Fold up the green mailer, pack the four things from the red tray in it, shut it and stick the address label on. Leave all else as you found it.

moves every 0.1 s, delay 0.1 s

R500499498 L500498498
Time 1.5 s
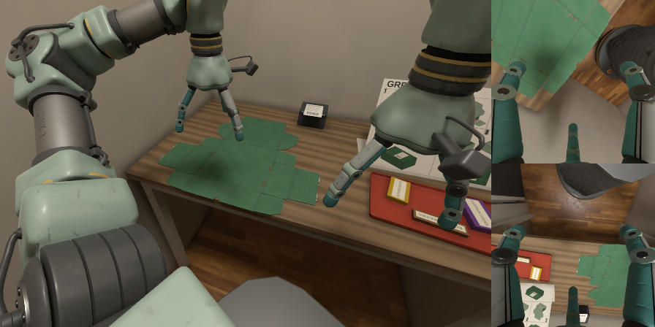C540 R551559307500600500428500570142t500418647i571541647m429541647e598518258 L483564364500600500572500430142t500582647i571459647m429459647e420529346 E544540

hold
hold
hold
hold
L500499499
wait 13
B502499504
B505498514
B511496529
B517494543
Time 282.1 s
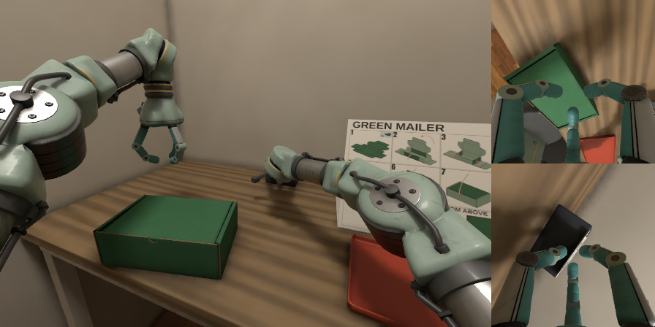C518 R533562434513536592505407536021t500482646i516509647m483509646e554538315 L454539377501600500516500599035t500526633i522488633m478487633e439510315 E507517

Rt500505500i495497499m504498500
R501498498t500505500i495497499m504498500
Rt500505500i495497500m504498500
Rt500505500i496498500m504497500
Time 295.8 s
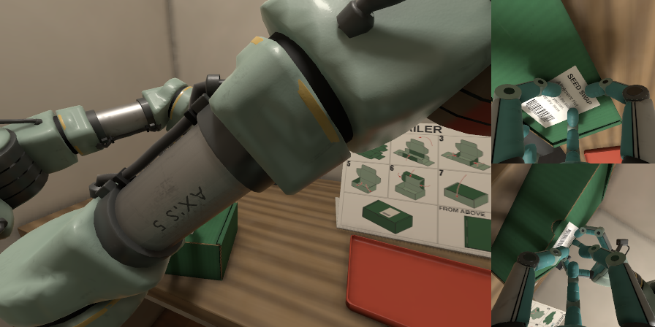C518 R468553339492539592497408539020t500482646i516509646m485509646e530491276 L470563363501600501517499599039t500527632i524487632m476486632e418523319 E507517

Lt500492498i489506495m511507495
Lt500495501i494504498m506504498
R500498497 Lt500499504i500500502m499500502
Lt500503505i505497504m495497504
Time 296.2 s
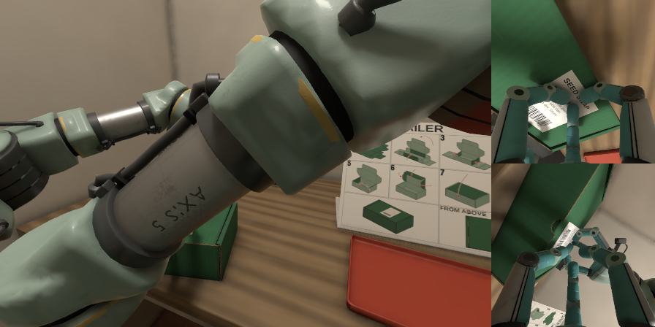C518 R468554338492539592497408539020t500482646i516509646m485509646e530491275 L470564363501600501517499599014t500518626i511493626m489493626e418524318 E507517

Lt500504505i506496504m494496504
Lt500505505i507496504m494496504
Lt500505505m494496504
Li506496504m494497504
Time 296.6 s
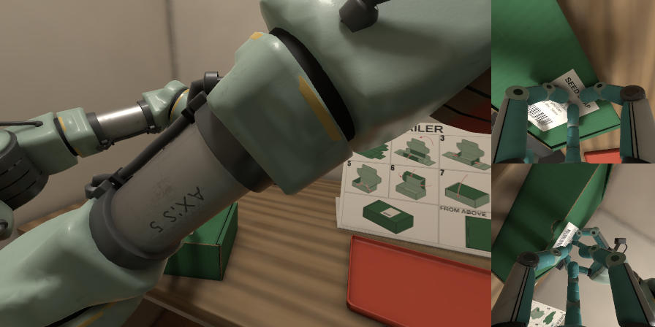C518 R468553338492539592497408539020t500482646i516509646m485509646e530491275 L470564363501600501517499598018t500519627i514492628m486492628e418524318 E507517

Lt500505505i506496504m494497504
R502499498t500496500i503502500m496502500 Lt500506504m494497504
R507495490
R515491480t500496500i503502500 Li505497504m495497504
R528486474i502501500
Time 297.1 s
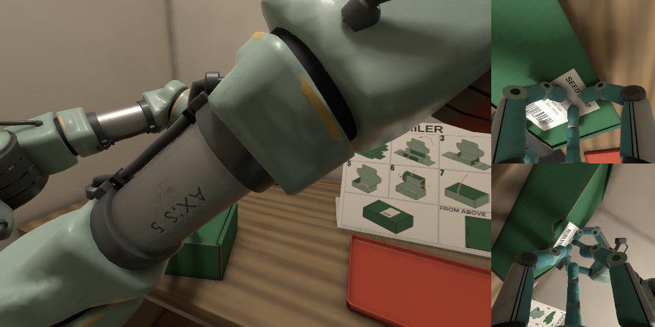C518 R468553337492539592496408539025t500479646i518510646m482510646e531491275 L470564362501600501517499599022t500520628i516491628m484491628e418524318 E507517

R541484474
R551484478
R556485482
R558486486500500500500 Lm495496504
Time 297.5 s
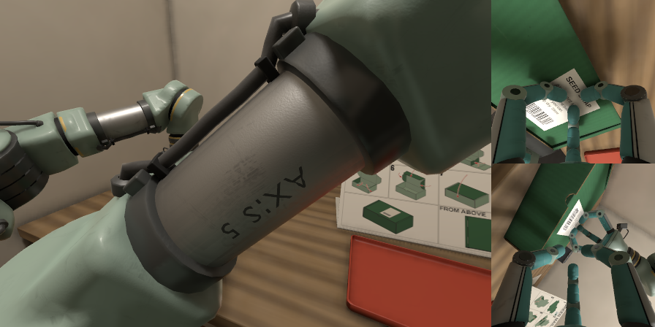C518 R480548329492539592497408539029t500477646i519511646m481511646e542485269 L470564362501600501517499599023t500520628i516491628m484491629e418524319 E507517

R556487489
R540491493
R521496496
hold
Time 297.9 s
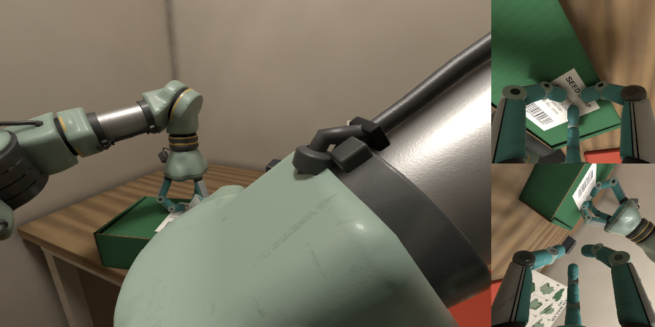C518 R498544325491539592497408539029t500477646i519511646m481511646e560481264 L470564363501600501517499599023t500520628i517491628m484491629e418524319 E507517

hold
hold
hold
hold
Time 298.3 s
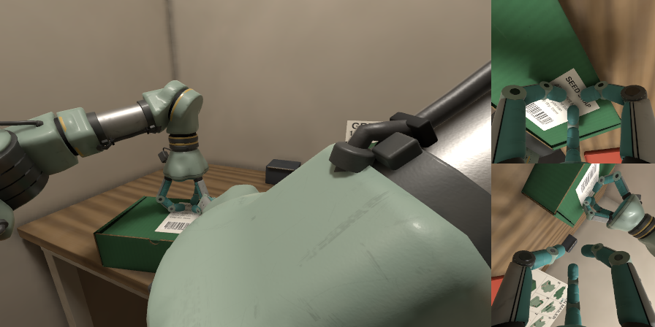C518 R499544325492539592497408539029t500477646i519511646m481511646e561481264 L470564363501600501517499599023t500520628i517491628m483490629e418524319 E507517

R501499501
hold
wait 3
L500498497499499501500
L499490491499498501500
